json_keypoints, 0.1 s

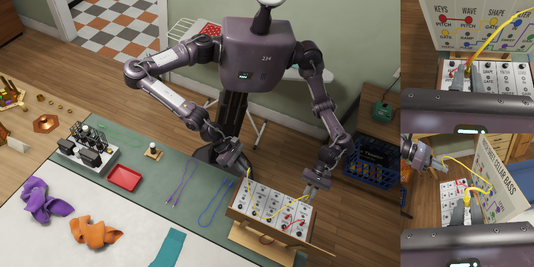R 510 -35 356, 46 70 -55, 83 -55 -1, 10. L 569 233 238, 63 -33 -71, -46 -89 0, 11. Base. Camera 1021 -272 1277, -59 5 -80, 0 100 7
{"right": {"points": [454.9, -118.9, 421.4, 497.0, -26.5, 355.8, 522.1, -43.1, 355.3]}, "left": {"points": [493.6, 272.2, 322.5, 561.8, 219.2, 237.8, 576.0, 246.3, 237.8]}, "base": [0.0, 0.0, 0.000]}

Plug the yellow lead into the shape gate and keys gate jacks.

{"right": {"points": [464.1, -77.7, 377.2, 512.0, 9.6, 309.5, 528.7, -2.1, 309.3]}, "left": {"points": [498.9, 308.0, 294.8, 571.1, 261.9, 210.2, 580.0, 280.4, 210.2]}, "base": [0.0, 0.1, 0.000]}
